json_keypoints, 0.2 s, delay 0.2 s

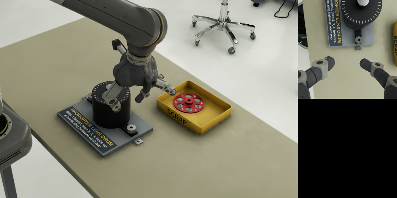R 336 -300 196, 6 25 -97, 97 -23 0, 50, tips 0 -37 175, 30 122 159, 0 35 178, -30 124 157. Camera -417 -1040 1043, 59 52 -62, 68 -73 3
{"arm": {"points": [328.1, -330.1, 311.8, 301.8, -292.0, 195.8, 369.4, -308.3, 195.9], "thumb": [0.0, -37.4, 175.3], "index": [30.3, 122.4, 159.1], "middle": [0.0, 35.4, 177.9], "ring": [-30.3, 124.2, 157.0]}}

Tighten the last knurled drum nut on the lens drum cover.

{"done": true}
